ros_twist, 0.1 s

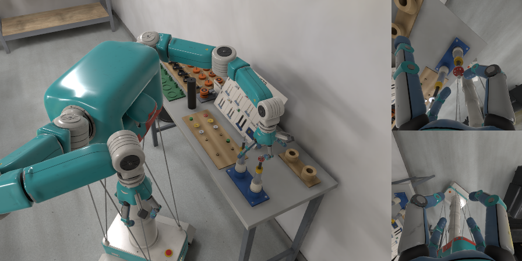R 308 -402 437, 0 0 -100, -100 8 0, 62, tips 0 -38 123, 38 0 123, 0 38 123, -38 0 123. L 569 72 255, 1 0 -100, 59 -81 0, 36, tips 0 24 112, 94 0 111, 0 -25 111, -95 0 109. Base. Camera 592 -782 1120, -24 70 -67, 95 31 -1

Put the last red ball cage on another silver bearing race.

right_twist: {linear: {x: 0.000, y: 0.000, z: 0.000}, angular: {x: 0.00, y: 0.00, z: 0.00}}
right_gripper: {position: 0.062}
right_thumb: {thumb_x: 0.000, thumb_y: 0.000, thumb_z: 0.000}
right_index: {index_x: 0.000, index_y: 0.000, index_z: 0.000}
right_middle: {middle_x: 0.000, middle_y: 0.000, middle_z: 0.000}
right_ring: {ring_x: 0.000, ring_y: 0.000, ring_z: 0.000}
left_twist: {linear: {x: -0.063, y: 0.143, z: 0.026}, angular: {x: 0.00, y: -0.01, z: -0.18}}
left_gripper: {position: 0.036}
left_thumb: {thumb_x: 0.000, thumb_y: 0.000, thumb_z: 0.000}
left_index: {index_x: 0.000, index_y: 0.000, index_z: 0.000}
left_middle: {middle_x: 0.000, middle_y: 0.000, middle_z: 0.000}
left_ring: {ring_x: 0.000, ring_y: 0.000, ring_z: 0.000}
cmd_vel: {linear: {x: 0.000, y: 0.000}, angular: {z: 0.00}}
